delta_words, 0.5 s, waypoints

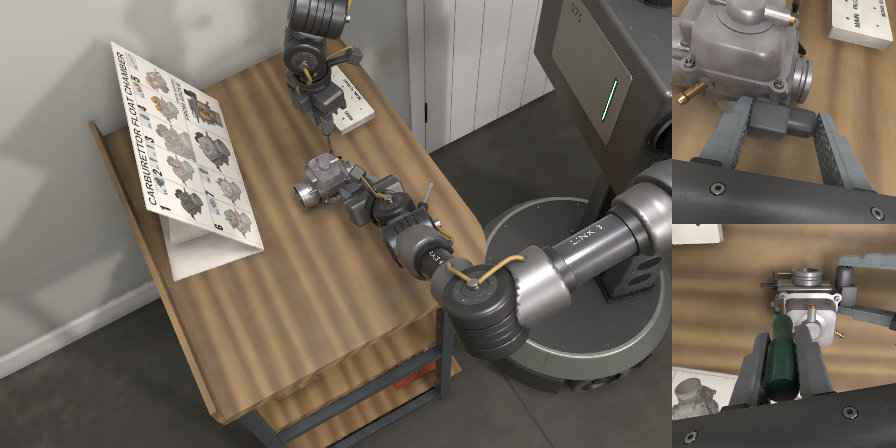R -150 1025 806, 0 100 0, 67 0 -74, 19. L -97 1156 741, -40 58 71, 87 0 49, 50. Base. Camera 1989, -10 86 49, 99 12 0

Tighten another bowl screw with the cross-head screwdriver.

R up 2 cw 5 close 11 L left 1 cw 1 close 9 B500500500
